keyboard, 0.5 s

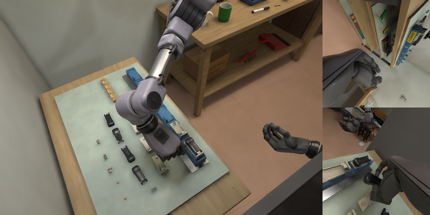R -6 622 301, 0 100 -2, 83 -1 -56, 10, tips 15 28 108, 22 62 109, 5 44 63, -12 42 56, -28 39 51. L 370 666 412, -60 -40 69, 51 -86 -6, 10, tips 15 -34 124, 22 -59 125, 5 -59 125, -12 -60 122, -31 -61 110. Base. Camera 707, -4 78 62, 100 5 0

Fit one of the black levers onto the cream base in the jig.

R> d32 f2 w83 k1 q43 x10 L> x1
